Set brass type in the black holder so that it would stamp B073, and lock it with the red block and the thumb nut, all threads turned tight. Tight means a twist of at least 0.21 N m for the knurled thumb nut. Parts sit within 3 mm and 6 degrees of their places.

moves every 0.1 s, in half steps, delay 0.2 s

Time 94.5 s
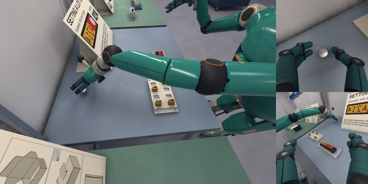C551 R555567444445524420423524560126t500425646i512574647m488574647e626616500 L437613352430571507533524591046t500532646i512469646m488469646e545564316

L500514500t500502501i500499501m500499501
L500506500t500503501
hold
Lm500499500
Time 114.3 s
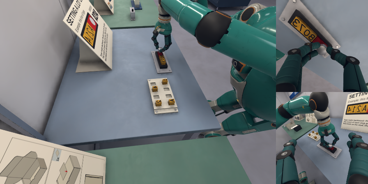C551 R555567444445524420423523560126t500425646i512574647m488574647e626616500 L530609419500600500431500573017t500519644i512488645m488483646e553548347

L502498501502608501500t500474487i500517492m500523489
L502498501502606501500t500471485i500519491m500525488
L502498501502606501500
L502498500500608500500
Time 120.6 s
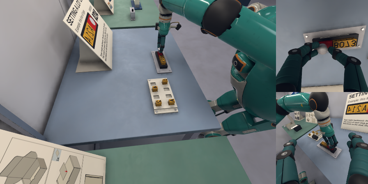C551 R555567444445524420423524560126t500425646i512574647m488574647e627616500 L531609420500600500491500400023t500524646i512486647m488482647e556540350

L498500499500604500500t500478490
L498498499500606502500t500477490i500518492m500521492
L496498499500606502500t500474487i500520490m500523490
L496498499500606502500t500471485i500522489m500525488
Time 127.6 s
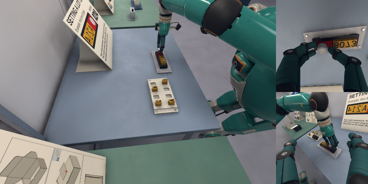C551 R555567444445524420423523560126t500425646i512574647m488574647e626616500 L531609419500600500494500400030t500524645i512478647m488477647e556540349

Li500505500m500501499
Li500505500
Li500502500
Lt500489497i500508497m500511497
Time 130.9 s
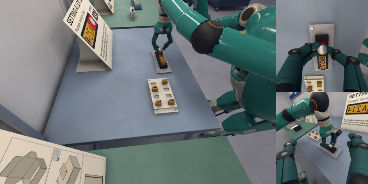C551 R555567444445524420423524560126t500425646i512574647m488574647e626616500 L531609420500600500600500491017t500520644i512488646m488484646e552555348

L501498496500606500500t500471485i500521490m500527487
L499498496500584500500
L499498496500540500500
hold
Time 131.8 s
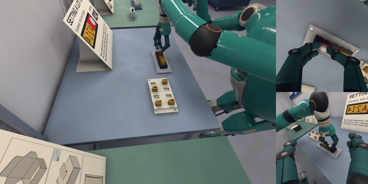C551 R555567444445524420423524560126t500425646i512574647m488574647e626616500 L531609420500600500548500412017t500520644i512488646m488484646e551556348

L500500498498448500500t500503500i500497500m500497500
L498500500500414500500e502486500
L498500500500400498500
L498500500500398498500t500498500
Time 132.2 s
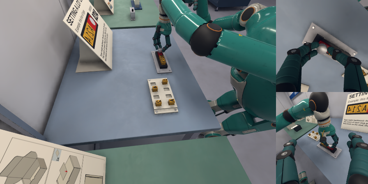C551 R555567444445524420423523560126t500425646i512574647m488574647e626616500 L531609420500600500564500423023t500523644i512484646m488481647e552556348

L500500500500398498500t500497500i500500499
L500500500500398500500
L498500500500396500500
L498500500500396498500
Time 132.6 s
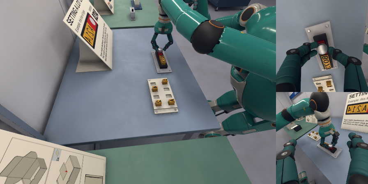C551 R555567444445524420423524560126t500425646i512574647m488574647e626616500 L531609420500600500599500489024t500522644i512483646m488480647e552554348

L498500499500398498500
L500500498498398499500t500498499
L500500498498398499500
L500500500500398500500
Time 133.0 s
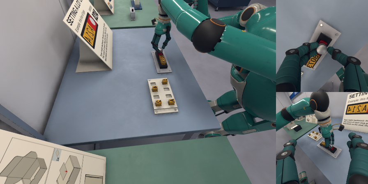C551 R555567444445524420423524560126t500425646i512574647m488574647e626616500 L531609420500600500578500562023t500522645i512483646m488480647e552553348

L500500498500398500500
L500500498500398498500
L500500500500396498500i500501501
L500500500498396500500
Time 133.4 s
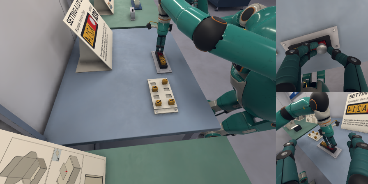C551 R555567444445524420423524560126t500425646i512574647m488574647e626616500 L531609420500600500522500598023t500521644i512483646m488480647e552551348

L501500498498398500500
L504500499500398498500
L502500500500398498500i500501499e504484499
L502500500500398498500t500498500
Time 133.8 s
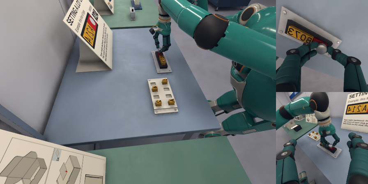C551 R555567444445524420423524560126t500425646i512574647m488574647e626616500 L531609419500600500439500579023t500521644i512483647m488480647e553550348

L502500500500398498500
L502502500500398498500
L502500500500398498500
L502498501498398499500
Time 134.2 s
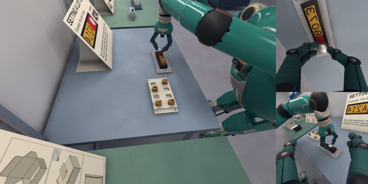C551 R555567444445524420423524559126t500425646i512574647m488574647e627616500 L531609419500600500403500524023t500521644i512483646m488480647e553547348

L502500501498396499500
L502500501500398500500
L502500501500398500500t500497499
L502500501500404498500
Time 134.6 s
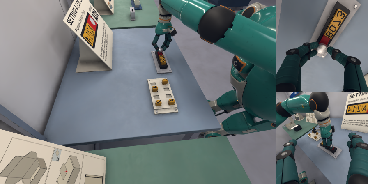C551 R555567444445524420423524559126t500425646i512574647m488574647e627616500 L531609419500600500414500449023t500521644i512483646m488480647e554544348

L500500502500440498500
hold
L500500502500496500500t500497499
hold
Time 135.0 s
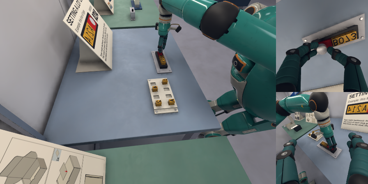C551 R555567444445524420423524560126t500425646i512574647m488574647e627616500 L531609419500600500471500404023t500521644i512484646m488480647e555542349

hold
Lt500501501i500498501m500504500
Lt500502501m500505500
Lt500502501m500505500
Lt500500501i500501500m500501500
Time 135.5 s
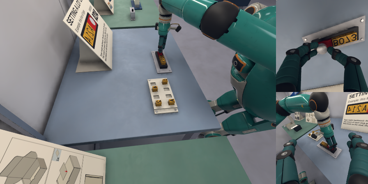C551 R555567444445524420423523560126t500425646i512574647m488574647e627616500 L531609419500600500473500404023t500522645i512483646m488481647e555542349

L500500498500502500500t500489496i500508497m500506497
L500500498500510500500t500483494i500513496m500511496
L500500500500524500500m500511496
L500498500500554502500t500483494i500511496m500514495
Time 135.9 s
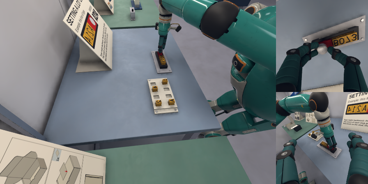C551 R555567444445524420423524560126t500425646i512574647m488574647e627616500 L531609419500600500471500404020t500521645i512485646m488483646e555542349

L500498498500586502500t500480491i500513494m500516493
L500500498500600502500t500478490i500514494m500517493
L498498499500602500500t500477490i500515494m500518493
L498498500500602500500
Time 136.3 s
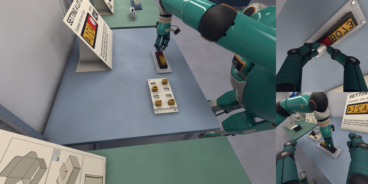C551 R555567444445524420423524560126t500425646i512574647m488574647e627616500 L531609419500600500430500429018t500520645i512486645m488484646e555544348

L498498500500602502500t500476489i500516493m500520492e500504498
L500498500502602501500t500474487i500519491m500522490
L498498500502604501500t500471485i500521490m500525489
L498498500500604502500m500524490
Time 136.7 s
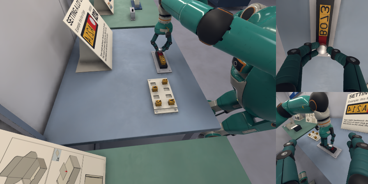C551 R555567444445524420423524560126t500425646i512574647m488574647e627616500 L531609419500600500400500498018t500520645i512486646m488484646e554546348

L499498502500602502500t500477490i500516494m500520492
L500498502500602502500t500478490m500519492
L500498502500604502500t500477489m500520491
L500498502500604502500t500477490m500519492
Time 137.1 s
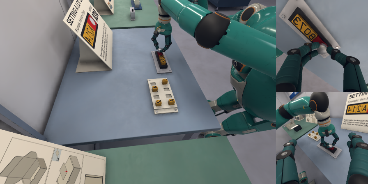C551 R555567444445524420423523560126t500425646i512574647m488574647e626616500 L531609419500600500427500569018t500520644i512486646m488484646e553549348

L500498502502602500500t500475488i500518492m500521490
L500498502502602500500t500472486i500520490m500524489
L500498502502604501500t500470484i500523489m500526488
L500498502502604501500t500472486i500521491m500524489
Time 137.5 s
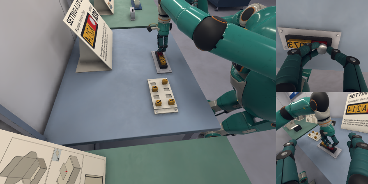C551 R555567444445524420423524560126t500425646i512574647m488574647e626616500 L531609419501600500496500600018t500520644i512486646m488484646e552551348

L500498502500600502500t500471485i500521490
L502498501500592502500t500472486i500520491
L502498500502584500500t500477490i500516494m500519492
L502498500502574500500i500516493m500520491
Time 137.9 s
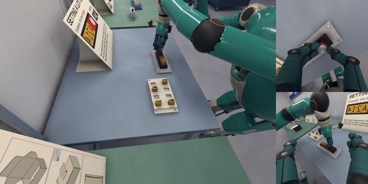C551 R555567444445524420423524560126t500425646i512574647m488574647e626616500 L531609420500600500560500580017t500520644i512487646m488484646e552553348

L502498500500568500500t500478490i500515493m500519492
L502498500500562500500
L502498500500554500500t500477490i500517493m500520492
L502498500500550500500t500474487i500519491m500522490e501496498
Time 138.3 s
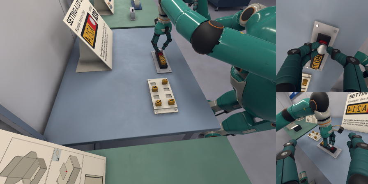C551 R555567444445524420423524560126t500425646i512574647m488574647e626616500 L531609420500600500596500528018t500520645i512486646m488484646e552554348

L502498500500548500500t500471485i500521490m500525489
L502498500502544500500t500470484i500522490m500526488
L502498500502540500500
L500498500500536500500i500522489
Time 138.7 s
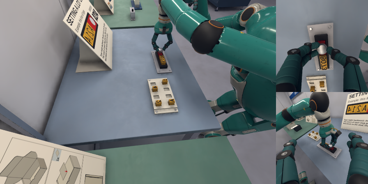C551 R555567444445524420423524560126t500425646i512574647m488574647e626616500 L531609420500600500600500491017t500520644i512486646m488484646e552554348

L500498500500530500500
L500498500500518500500
hold
L500498500500502500500
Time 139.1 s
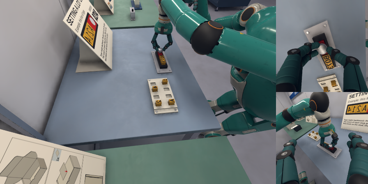C551 R555567444445524420423524560126t500425646i512574647m488574647e626616500 L531609420500600500594500467017t500519644i512487645m488484646e552555348

hold
L500498498500504500500
L500498498500520500500
L501498498500538500500
